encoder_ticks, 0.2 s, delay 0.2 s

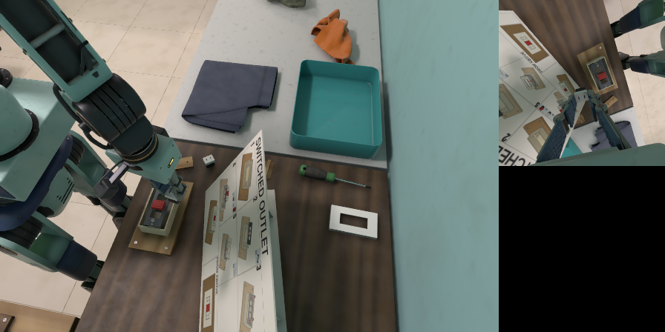R joints -9 17 -21 130 25 36 -112, 388 -28 1016, 3 14 -99, -98 18 0, 28. Torso joints 455. Base. Camera 611 -326 1601, -11 54 -83, 98 18 -1
1951,2246,1805,3528,2333,2461,773,28,455,0,0,2048

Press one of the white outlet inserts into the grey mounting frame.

2068,2301,1912,3645,2442,2312,535,18,455,0,0,2048
